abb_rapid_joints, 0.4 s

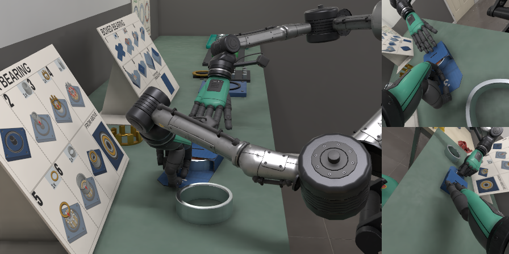R joints 89 34 -90 89 105 -58 -43, 497 -10 23, 0 -4 -100, -2 100 -4, 29, tips 56 104 74, 27 143 97, 4 153 101, -18 145 97, -40 123 85. L joints 44 47 -30 87 93 -85 -67, 501 236 -2, 0 -5 -100, -6 100 -5, 6, tips 17 -32 105, 18 -64 108, 6 -44 74, -10 -40 66, -21 -39 60. Torso joints 230. Base. Camera 161 1061 426, 34 -88 -32, -93 -36 -1
T_ROB_R: MoveAbsJ [88.8,33.7,-89.9,89.1,105.0,-57.7,-42.7], vmax, fine, tool0;
T_ROB_R: g_MoveTo 29.5;
T_ROB_R: Set_thumb [55.7,104.0,74.3];
T_ROB_R: Set_index [27.1,143.4,96.9];
T_ROB_R: Set_middle [4.2,153.5,100.9];
T_ROB_R: Set_ring [-18.1,145.2,97.2];
T_ROB_R: Set_little [-39.8,123.1,85.4];
T_ROB_L: MoveAbsJ [44.2,47.4,-30.0,86.8,92.6,-85.4,-66.8], vmax, fine, tool0;
T_ROB_L: g_MoveTo 6.3;
T_ROB_L: Set_thumb [17.4,-32.3,105.1];
T_ROB_L: Set_index [17.8,-63.7,107.9];
T_ROB_L: Set_middle [6.2,-43.6,74.4];
T_ROB_L: Set_ring [-9.9,-40.2,66.0];
T_ROB_L: Set_little [-21.2,-39.1,59.9];
Set_torso [230.1];
Set_base [0.0,0.0,0.0];

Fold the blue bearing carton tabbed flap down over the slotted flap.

T_ROB_R: MoveAbsJ [89.4,32.5,-91.1,88.1,103.9,-58.9,-41.6], vmax, fine, tool0;
T_ROB_R: g_MoveTo 14.3;
T_ROB_R: Set_thumb [55.5,103.8,74.0];
T_ROB_R: Set_middle [3.3,141.8,111.7];
T_ROB_R: Set_ring [-18.1,145.1,97.5];
T_ROB_R: Set_little [-39.8,123.2,85.5];
T_ROB_L: MoveAbsJ [44.7,46.8,-27.4,82.6,96.9,-86.9,-70.4], vmax, fine, tool0;
T_ROB_L: g_MoveTo 11.8;
T_ROB_L: Set_thumb [17.4,-26.9,108.3];
T_ROB_L: Set_index [17.9,-63.7,108.0];
T_ROB_L: Set_middle [6.3,-43.7,74.7];
T_ROB_L: Set_ring [-9.9,-40.2,66.7];
T_ROB_L: Set_little [-20.9,-39.1,60.0];
